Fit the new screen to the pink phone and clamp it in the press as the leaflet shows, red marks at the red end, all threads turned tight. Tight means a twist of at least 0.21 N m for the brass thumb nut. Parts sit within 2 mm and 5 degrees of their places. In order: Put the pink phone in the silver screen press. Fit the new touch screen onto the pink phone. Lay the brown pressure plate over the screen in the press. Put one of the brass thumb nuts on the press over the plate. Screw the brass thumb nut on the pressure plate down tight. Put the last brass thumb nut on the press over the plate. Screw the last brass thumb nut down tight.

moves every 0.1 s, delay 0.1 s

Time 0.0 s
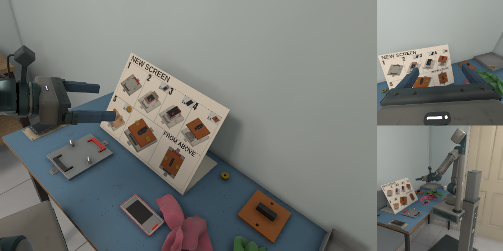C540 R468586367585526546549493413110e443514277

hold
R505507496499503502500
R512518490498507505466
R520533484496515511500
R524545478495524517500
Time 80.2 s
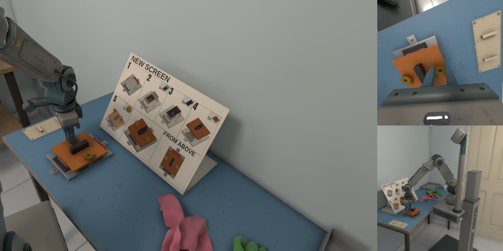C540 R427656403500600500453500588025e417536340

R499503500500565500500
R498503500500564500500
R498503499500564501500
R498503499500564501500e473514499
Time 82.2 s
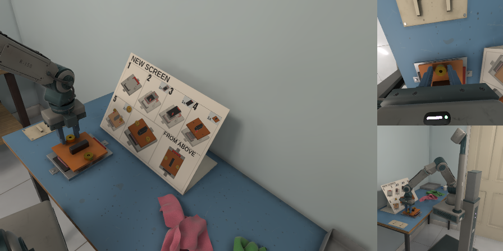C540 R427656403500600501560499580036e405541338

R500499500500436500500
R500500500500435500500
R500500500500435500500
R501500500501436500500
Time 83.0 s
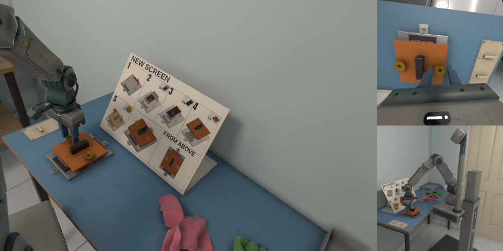C540 R427656404500600500409499541036e423535340

R501500499500436500500
R500499500500435500500
R500500501500435500500
R500500500500436499500e516500503
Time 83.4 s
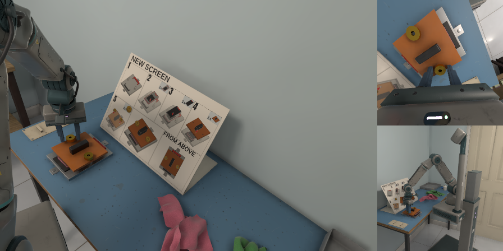C540 R427656403500600500411500454036e432534342

R500500499500436499500
R499500499500436499500
R501500500500436500500
R501500500500444500500
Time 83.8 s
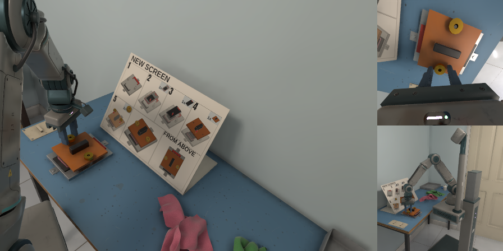C540 R427656403501600500480500402036e439534343

R500500500500485500500
R500500500500531500483
R499500500500559500500e478498497
R500500500500565501500
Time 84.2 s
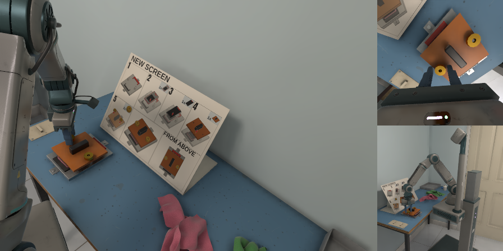C540 R427656403500600500506500400032e442534343

R500500500500565501500
R500500500500565500500
R500500500500565500500e477500497
R500500500500564500490
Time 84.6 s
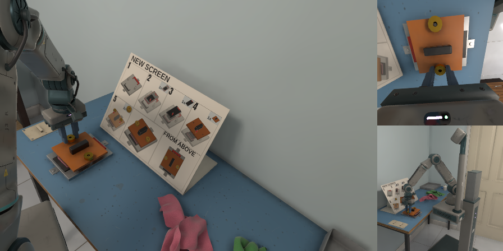C540 R427656403500600500425500433027e434534342

R500500500500564501500
R500500500500564501500
R500500500500565500500
R500500500500565500500e476504497
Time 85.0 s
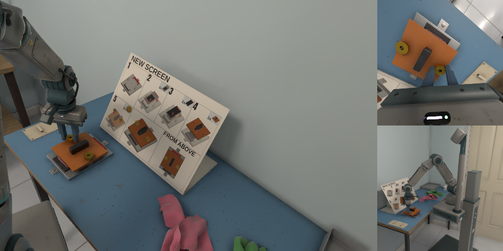C540 R427656403500600500401500517027e426535341

R500500500500565501500
R500500500500564501500
R500500500500564501500
R500500500500564500500e475508498
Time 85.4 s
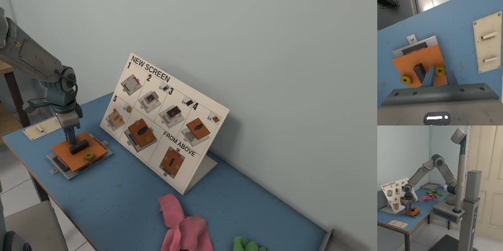C540 R427656403500600500452500588027e417537340

R500500500500565500500
R500500500500564500500
R500500500500564500500
R500500500500564500500e474513498
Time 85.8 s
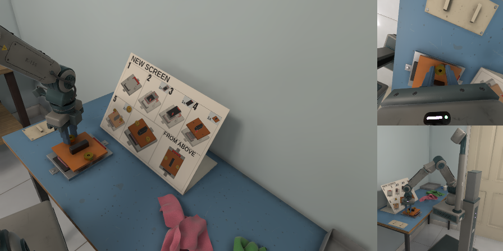C540 R427656403500600500539500592027e407540339

R500500500500565500500
R500500500500565500500
R500500500500565500500
R500500500500560500500e477517500
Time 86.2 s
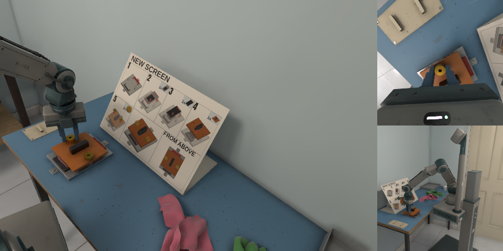C540 R427656403500600501596499527027e397545338

R500500500500539500500
R500500500500516500500
hold
hold
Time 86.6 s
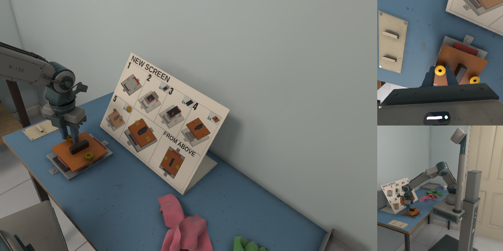C540 R427656403501600501595499470027e391550337

R500500500500475500510
R500500500500450500509
R500500500500436500500e523484501
R500499500500435500500
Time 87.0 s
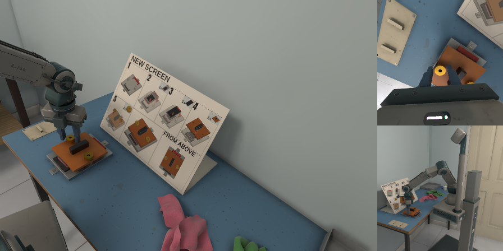C540 R427656403501600500600499502037e395547338

R500499500500436500500
R500499500501436500500
R501499500501436500500
R500500500500435500500e522490501
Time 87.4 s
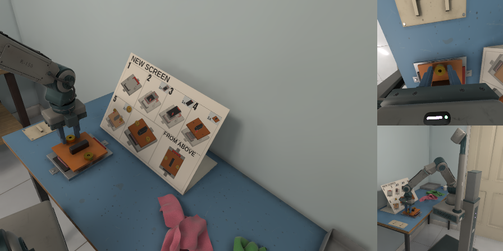C540 R427656404500600501561500579036e405541338

R500500500500435499500
R500500500500435499500
R500499499500436500500
R500500500500436500500
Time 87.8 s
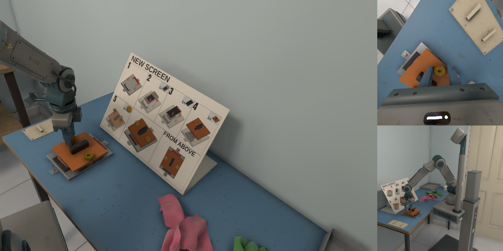C540 R427656403500600500475500597036e414537339

R500500500500436500500
R500500500500436500500
R501499500500436500500e519497502
R500500499500435499500
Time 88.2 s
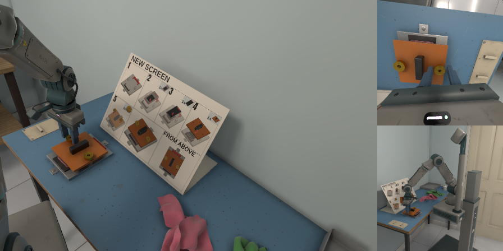C540 R427656403500600500409500541036e424535341

R500500499500435499500
R500500500500436500500
R501500500500436500500
R500500500500436500500
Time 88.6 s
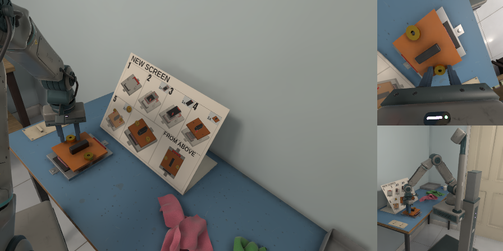C540 R427656403500600500411500454036e431534342

R500500500500436499500
R500500500500436499500e517501502
R500500500500435500500
R500500499500444500500
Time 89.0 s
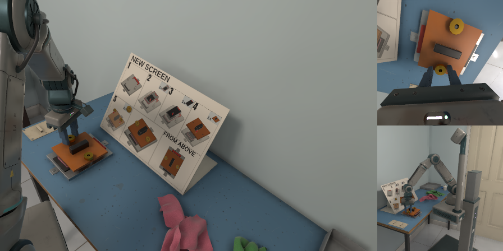C540 R427656403501600500480500402036e439534343

R501500500500486500500
R500500499500532500484
R499499500500559500500e479498498
R500499500500564501500
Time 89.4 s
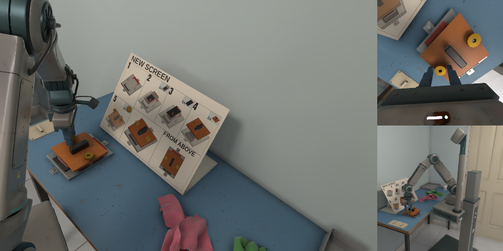C540 R427656403501600500506500400034e442535343

R500499500500565501500
R500499500500565501500
R500499500500565500500e476500497
R500499500500564500490
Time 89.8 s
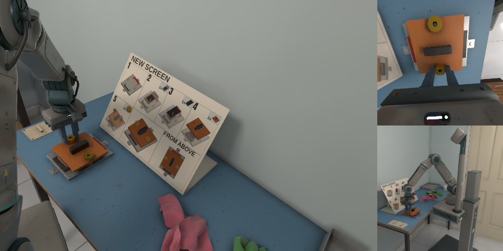C540 R427656403500600500425499434027e434534342

R500499500500564500500
R500499500500564501500
R500499500500565501500
R500499500500565501500
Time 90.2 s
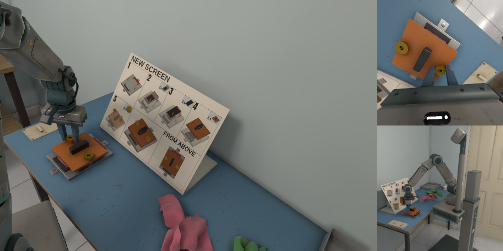C540 R427656403500600500401500517027e425535341

R500499500500564501500e476505497
R500499500500564501500
R500499500500564500500
R500499500500565500500
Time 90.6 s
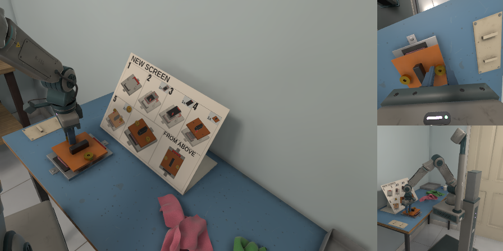C540 R427656403499600500452500588027e416537340

R500499500500565500500
R500499500500564500500
R500499500500564501500e474512498
R500499500500564501500
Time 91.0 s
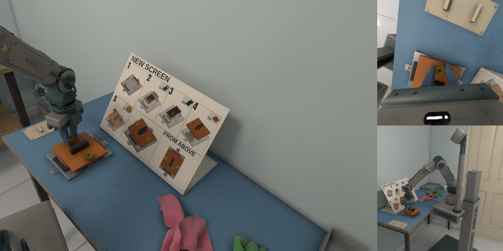C540 R427656403500600500539500592027e407540339

R500499500500565500500
R500499500500565500500
R500499500499564500500
R500499500499560500500
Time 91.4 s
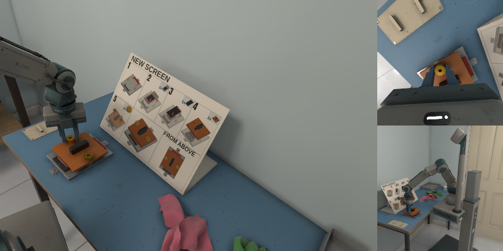C540 R427656403500600501596500527027e397545338

R500499500500539500500
R500499500500517500500
hold
hold
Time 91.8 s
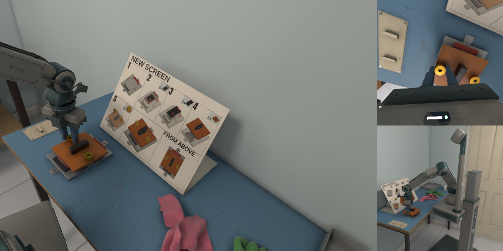C540 R427656403501600500595500470027e391550337

R500499500501474500510e507494500
R500499500501449500509
R500499500500436500500
R501500500500435499500
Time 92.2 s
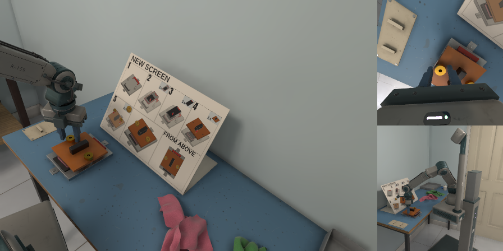C540 R427656403500600501600500502036e394547338

R500500500500435499500
R500500499501435500500
R500499499500436500500e524489501
R500499500500436500500
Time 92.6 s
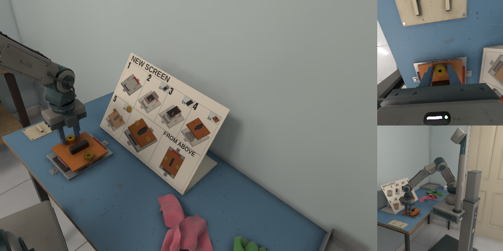C540 R427656403500600501560499580036e404541338

R499500500500436500500
R500500500500436500500
R501500499500436500500
R500499500500435500500e520494502
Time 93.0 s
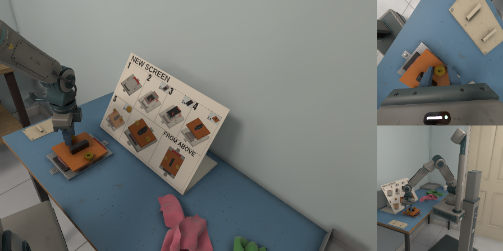C540 R427656403500600500476500597036e414537339

R500500500500435500500
R500500500501436499500
R500500500501436500500
R501499499500436500500
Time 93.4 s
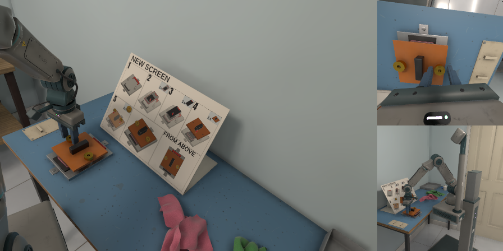C540 R427657403500600500409500541036e423535341

R501500500500436499500
R500500500500436499500
R500500500500435499500e517500502
R500500500500435500500
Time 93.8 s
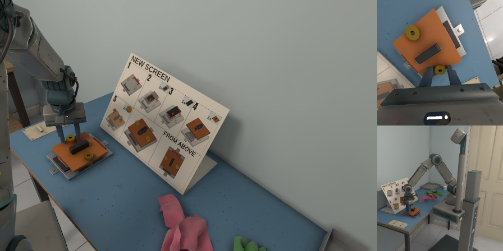C540 R427657403500600500411500455036e431534342

R500500500500436500500
R500499500500436500500
R500500500500436499500
R500500500500444499500
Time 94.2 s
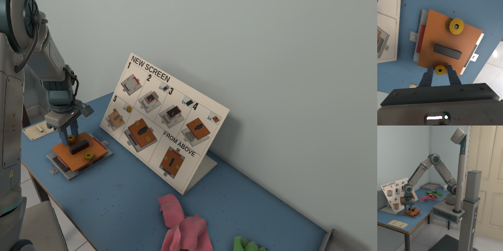C540 R427656403500600500480500402036e439535343

R500500500500485500500
R501500499500531501484e487498499
R500500499500559501500
R499500500500565500500
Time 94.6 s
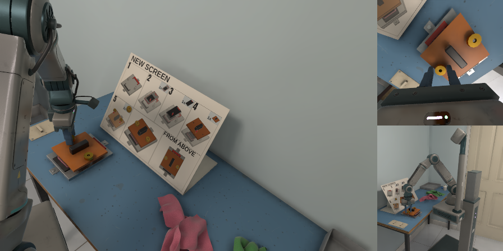C540 R427657403500600500506500400025e442535343

R499500500500565500500
R499500500500565500500
R499500501500565501490
R499500501500565501500
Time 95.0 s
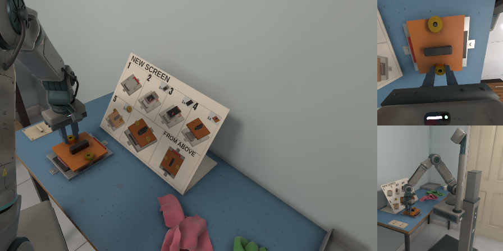C540 R427657403500600499426500433026e433534342

R500500501500564501500e478502497
R500500501500564501500
R500500501500565501500
R500500501500565501500
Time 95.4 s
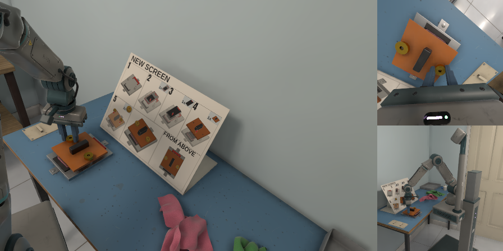C540 R427657403500600499401500516025e425535341

R500500501500565501500
R500500501500564500500
R500500501500564500500e475506497
R500500501501565500500
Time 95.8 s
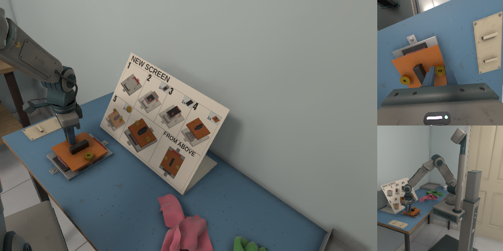C540 R427657403500600500452500588025e417537340

R500500500500565500500
R500500500500564500500
R501500500500564500500e475511498
R501500500500565500500
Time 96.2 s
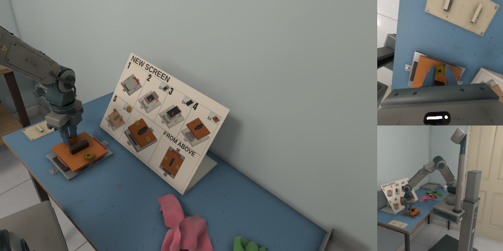C540 R427657403500600500538500592025e407540339

R501500500500565500500
R501500500500564500500e475516498
R500500500500564500500
R500500500500560500500
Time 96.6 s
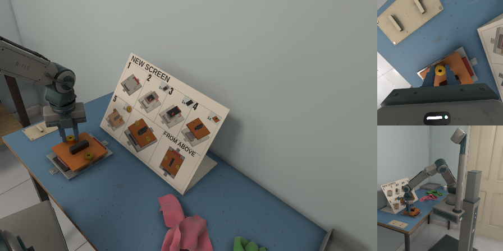C540 R427657403500600501596499527025e397546338

R500500500500540501500
hold
R500499500500503500500
hold
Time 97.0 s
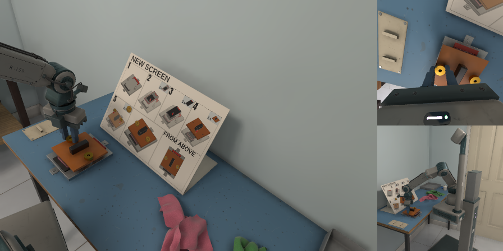C540 R427657403501600500595499470025e391550337

hold
hold
R500499500500475500511e507494501
R500499500500450500500
R501500499500436500500
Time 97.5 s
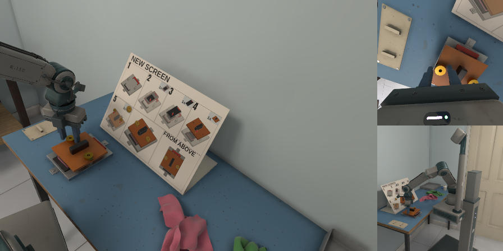C540 R427656404501600501600499491036e392549338

R500500499500436500500
R500500499500435500500e523486500
R500499500501435500500
R500500500501436500500
